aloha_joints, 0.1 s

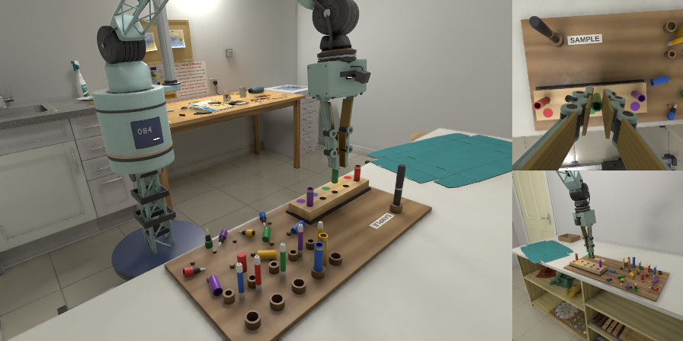R joints -12 55 81 -5 39 28, 961 183 150, 11 -3 -99, -21 -98 1, 16. Torso joints 227. Base. Camera 1399 -448 440, -72 58 -39, 65 76 -5
[-0.213, 0.957, 1.418, -0.087, 0.672, 0.487, 0.09, 0.227, 0.000, 0.000, 0.000]

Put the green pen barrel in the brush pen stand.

[-0.223, 0.966, 1.428, -0.071, 0.656, 0.485, 0.07, 0.227, 0.000, 0.000, 0.000]
